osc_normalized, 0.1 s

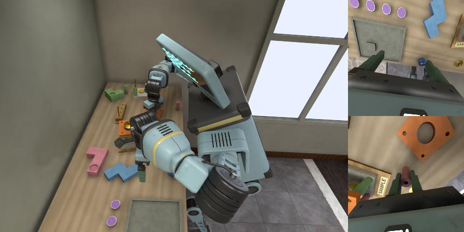R 396 -180 898, 1 1 -100, -64 -77 -1, 23. L 365 296 1057, 0 0 -100, 0 -100 0, 110. Base. Camera 275 786 1717, 0 -77 -64, -100 -5 7

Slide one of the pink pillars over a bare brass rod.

[0.057, -0.113, 0.066, 0.000, 0.000, 0.000, 0.76, 0.000, 0.000, 0.000, 0.000, 0.000, 0.000, -1.00, 0.000, 0.000, 0.000]
